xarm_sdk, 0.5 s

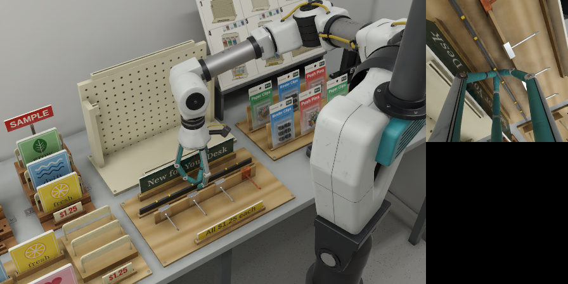R 461 -74 20, -6 1 -100, -24 97 3, 2, tips 0 -6 198, 9 6 200, -5 1 198. Base. Camera -210 652 1048, 48 -57 -66, -76 -65 0
arm.set_servo_cartesian([461.1, -73.7, 20.3, 178.5, -3.2, -166.0])
arm.set_gripper_position(8)
arm.move_thumb(0.0, -6.4, 198.3)
arm.move_index(8.6, 5.8, 200.2)
arm.move_middle(-4.7, 0.9, 198.4)
base.move(0.0, 0.0, 0.0)

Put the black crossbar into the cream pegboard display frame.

arm.set_servo_cartesian([462.4, -73.7, 59.3, 178.5, -3.2, -166.0])
arm.set_gripper_position(38)
arm.move_thumb(0.0, 5.6, 193.6)
arm.move_index(-11.4, -6.3, 191.0)
arm.move_middle(11.4, -6.6, 190.9)
base.move(0.1, 0.1, 0.0)
